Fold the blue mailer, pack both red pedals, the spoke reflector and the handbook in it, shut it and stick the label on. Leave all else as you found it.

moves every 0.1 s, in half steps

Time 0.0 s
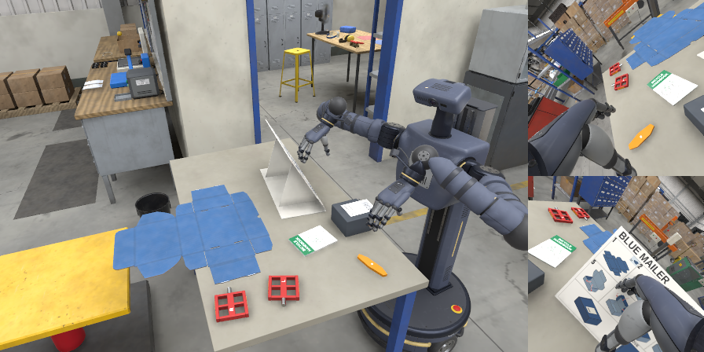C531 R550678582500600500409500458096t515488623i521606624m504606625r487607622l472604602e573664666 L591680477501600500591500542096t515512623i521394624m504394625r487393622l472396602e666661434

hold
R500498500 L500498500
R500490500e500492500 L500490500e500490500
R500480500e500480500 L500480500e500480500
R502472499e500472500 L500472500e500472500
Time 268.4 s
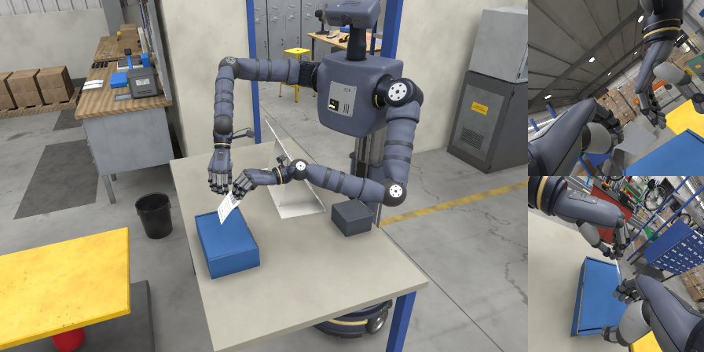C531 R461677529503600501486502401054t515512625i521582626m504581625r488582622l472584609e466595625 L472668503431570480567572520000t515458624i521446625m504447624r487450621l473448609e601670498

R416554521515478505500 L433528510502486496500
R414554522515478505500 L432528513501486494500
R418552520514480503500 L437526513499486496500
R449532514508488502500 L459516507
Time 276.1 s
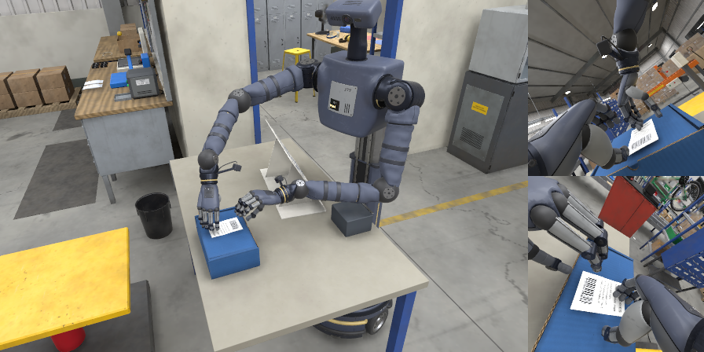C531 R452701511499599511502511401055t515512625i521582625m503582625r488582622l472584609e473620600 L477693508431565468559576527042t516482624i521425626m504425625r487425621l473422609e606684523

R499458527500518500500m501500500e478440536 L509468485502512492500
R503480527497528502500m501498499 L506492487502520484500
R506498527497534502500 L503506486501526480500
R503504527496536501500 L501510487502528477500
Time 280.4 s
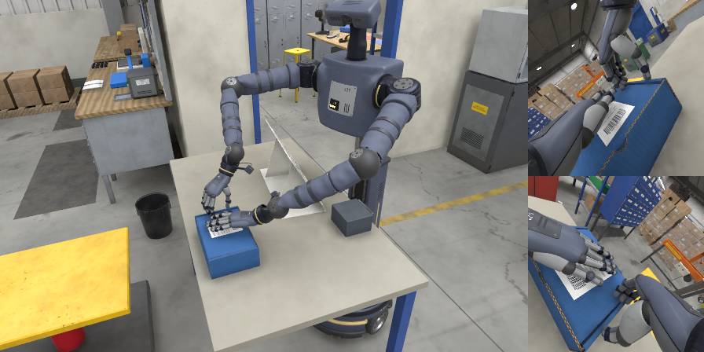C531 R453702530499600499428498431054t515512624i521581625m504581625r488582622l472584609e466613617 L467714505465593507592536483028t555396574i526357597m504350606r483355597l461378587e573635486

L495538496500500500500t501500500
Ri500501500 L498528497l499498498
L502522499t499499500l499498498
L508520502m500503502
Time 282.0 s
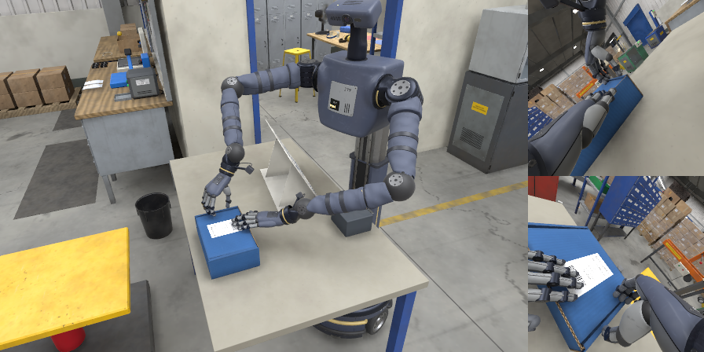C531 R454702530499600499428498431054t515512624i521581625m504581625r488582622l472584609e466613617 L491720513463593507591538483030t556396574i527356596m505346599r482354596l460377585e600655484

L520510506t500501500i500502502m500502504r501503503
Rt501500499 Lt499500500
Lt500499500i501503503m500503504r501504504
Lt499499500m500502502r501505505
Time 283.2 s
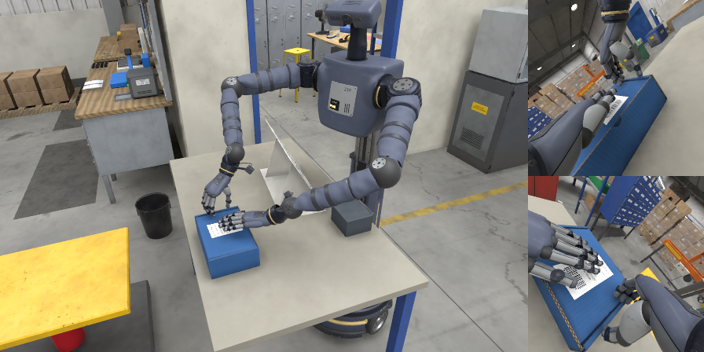C531 R454702530499600499428498431054t515512625i521581625m504581625r488582622l472584609e466613617 L477713503465593507592536482030t556396575i526357597m504347602r482356598l460377585e586640480

L440506460
L461520473
L480530487
L492534495
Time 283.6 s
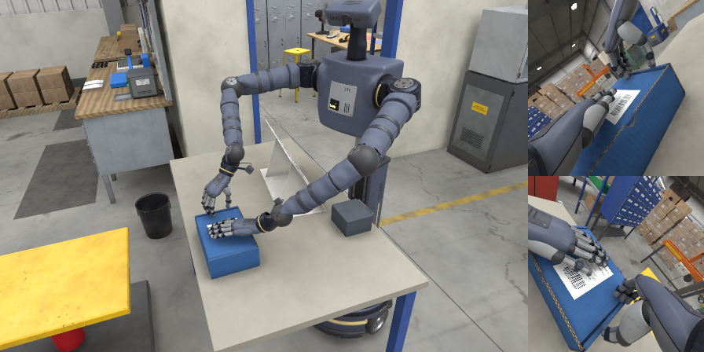C531 R454702530499600499428499431054t515512625i521581625m504581625r488582622l472584609e466613617 L470716498465593507592536482030t555396575i527356597m504347602r482355598l460377585e572632486

L497530499
Rm500505502 L502526499
L508524502i500500499
L518520505i500501501m501502503
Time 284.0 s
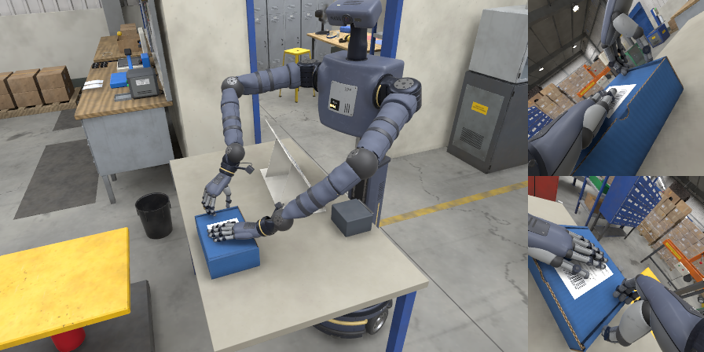C531 R454702530499600499428498431054t515512625i521581625m504582625r488582622l472584609e466613617 L470720498463593507591538483033t555396575i526354594m503343598r482353594l460377584e571636488

L528518510m501504504
L540516514m502504505r501503504
Rm500504501 L549514516i501504504m501506507r501504505l501501501
L553514518i501504505m501505506r501505506
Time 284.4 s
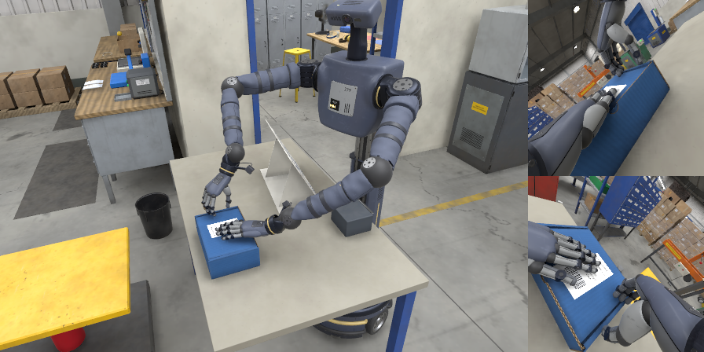C531 R454702530499600499428498431054t515512625i521581625m504582625r488582622l472584609e466613617 L478720501463592507591538483032t555396575i527355594m504344598r482353594l460377585e581641484

L553514518i501505505m501506507r501505506
L554516517i501504505m501507508r502505506l500501501
L554516517i501504505r502506506
Rt500500499 L550516515498500494500m501507508r501506506e559536502
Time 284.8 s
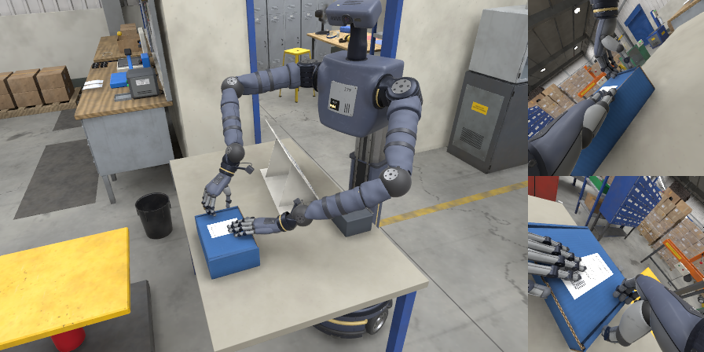C531 R454702530499600499428499431054t515512625i521581625m504582625r488582622l472584609e466613617 L488720504462592507591539483031t555396575i527356596m504345600r483354596l460378585e596649482

L545516514t500500499i500504505m501507508r501506506
L542516513m501507508r501505506l500499500
L533516510m501507508r501506507
Rt500500501m500503502 L519516504i500503503m501507508
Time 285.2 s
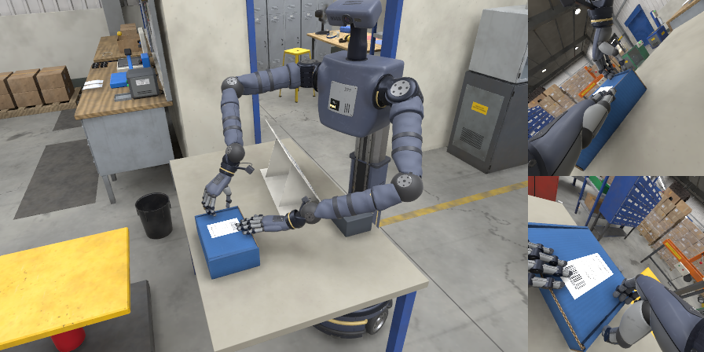C531 R454702530499600499428499431054t515512624i521581625m504582625r488582622l472584609e466613617 L494720507462592507591539483030t555396574i527357597m504346601r482355597l460377585e605655483

Lr501505506l500500499
Lm501507507l500499498
L507516500i500503503l500500499
R501502502e500490493 L507508500r501504505
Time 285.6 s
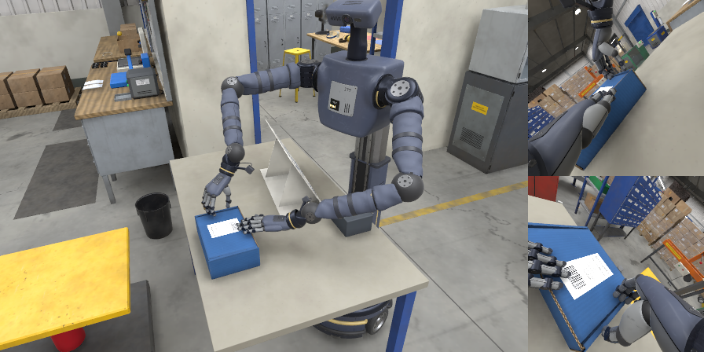C531 R454702530499600499428499431054t515512625i521581625m504582626r488582622l472584609e466613617 L494720507462592507591539483030t555396574i527357597m504346601r482355598l460377584e606655483

R501476502 L508488502m501507507r501505505l500501501
R498450511 L509468499m501507507r501506506
R497436535m500499499 L508450495i501500500r501507506
R500438562m500497499 L507440486i500498498m500499500r499498497
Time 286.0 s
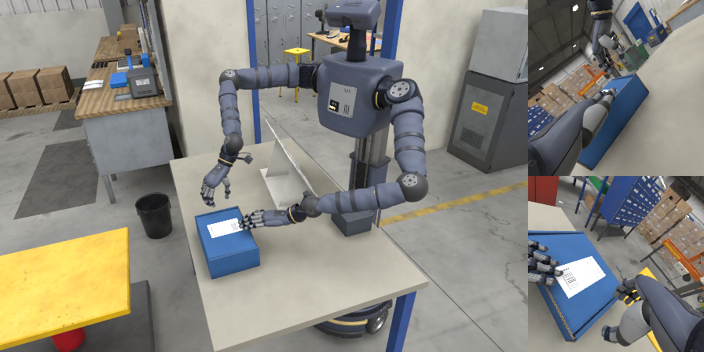C531 R454692535500600500428500431055t515512625i521581625m504584626r488582622l472584609e465607622 L496712506464593507592536483025t555396574i527359600m505353608r483362605l460377585e608652480

R500440574m500497499e493456581 L510438467i500497497m499495495r499494494
R500442577m500498499e498456585 L512438452m499495494
R499442575e504460586 L513438444m499496496r500497497
R500452562 L515438442
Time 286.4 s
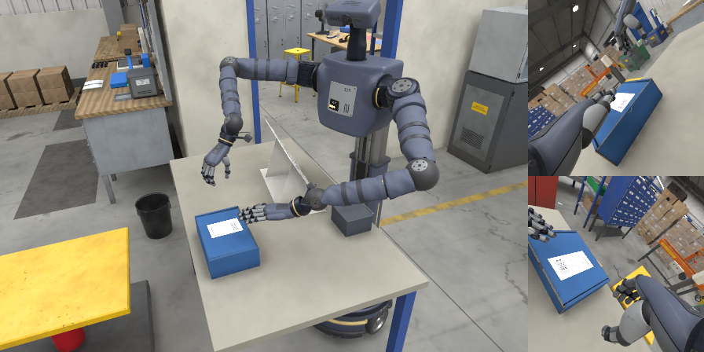C531 R453679551500600499428499431054t515512625i521581625m504581625r488582622l472584609e465598640 L499699495465593507592536483030t555396574i527357597m504346602r483355598l460377585e611638473

R501474535 L516438444
R499492510 L513446454m500500499
L506472472m500499498
hold
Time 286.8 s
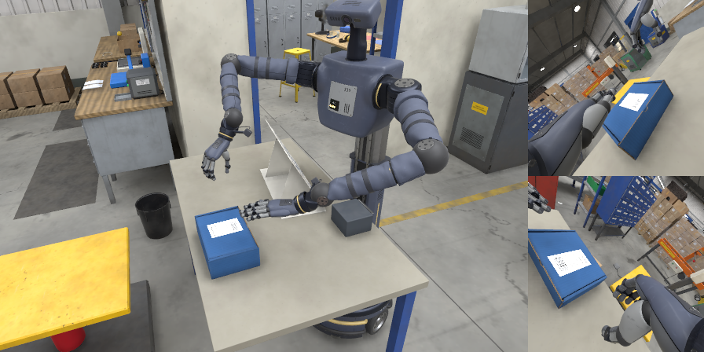C531 R453677554500600500428500430054t515512625i521581625m504581625r488582622l472584609e465596645 L501690487465593507592536483029t555396574i527357597m504348604r483355598l460377585e611621468

Lm500499498
Lm500498497
hold
Lm500497496
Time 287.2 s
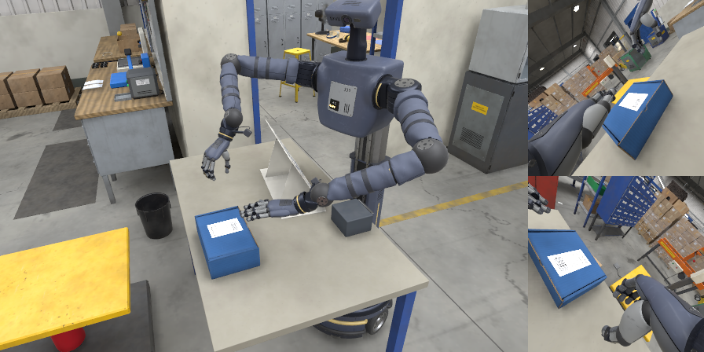C531 R453677554500600500428500430054t515512625i521581625m504581625r488582622l472584609e465596645 L501690487465593507592536483028t555396574i527357597m504349605r483355598l460377585e611621468

R502500499 L501500502
hold
L503498501
hold
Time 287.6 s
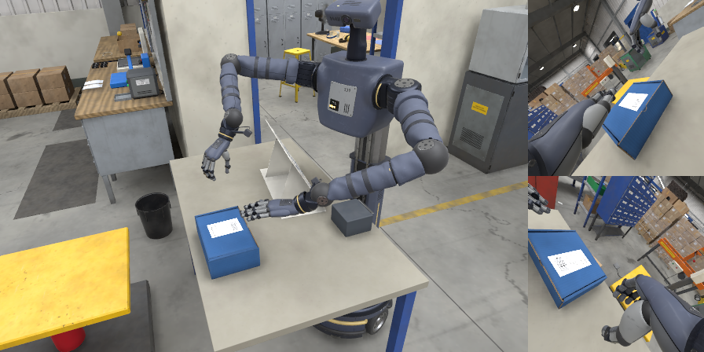C531 R453677554500600500428500430054t515512625i521581625m504581625r488582622l472584609e465596645 L501690488465593507592536483028t555396574i527357597m504349605r483355598l460377585e611621468

hold
hold
hold
hold
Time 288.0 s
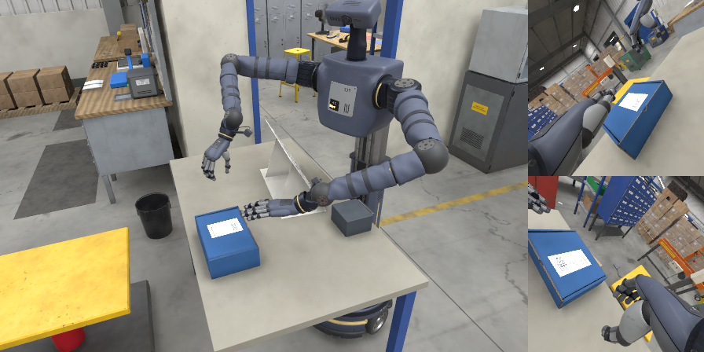C531 R453677554500600500428500430054t515512625i521581625m504581625r488582622l472584609e465596645 L501690488465593507592536483028t555396574i527357597m504349605r483355598l460377585e611621468

hold
hold
hold
hold
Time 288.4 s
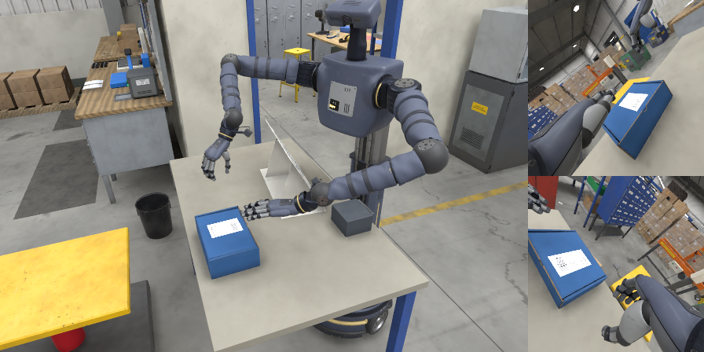C531 R453677554500600500428500430054t515512625i521581625m504581625r488582622l472584609e465596645 L501690488465593507592536483028t555396574i527357597m504349605r483355598l460377585e611621468

done
